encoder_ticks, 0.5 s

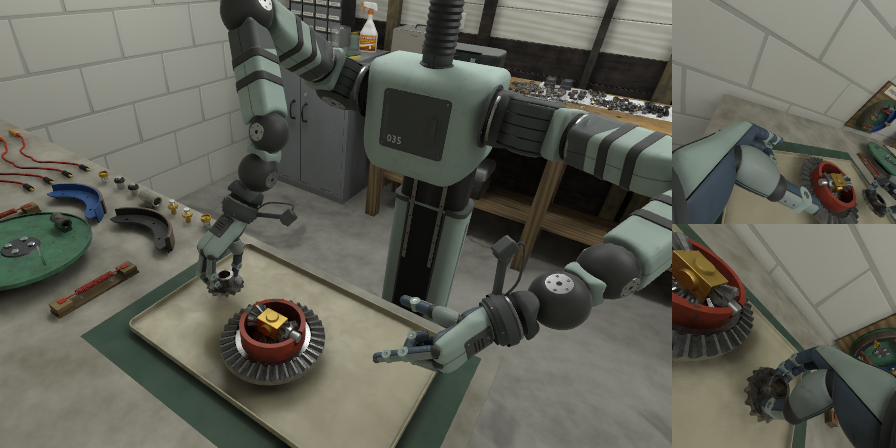R joints 129 13 31 113 40 18 9, 528 -158 61, 1 -1 -100, 99 -17 1, 27, tips 12 18 105, 21 57 106, 5 57 106, -8 34 50. L joints 102 70 62 105 5 -13 -6, 548 187 165, 3 -95 -30, -97 -10 22, 55, tips 13 7 104, 12 -86 105, 5 -36 62, -8 -34 55. Torso joints 728. Base. Camera 916 317 572, -71 -44 -55, -55 83 5
3512,2194,2398,3333,2499,2255,2150,27,12,18,105,21,57,106,5,57,106,-8,34,50,3212,2844,2748,3248,2106,1898,1979,55,13,7,104,12,-86,105,5,-36,62,-8,-34,55,728,0,0,2048

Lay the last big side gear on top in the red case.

3585,2078,2501,3222,2574,2067,2202,12,14,40,99,19,46,103,5,45,101,-8,35,47,3212,2843,2748,3248,2106,1898,1979,54,14,6,105,12,-85,105,5,-36,63,-8,-34,55,728,0,0,2048
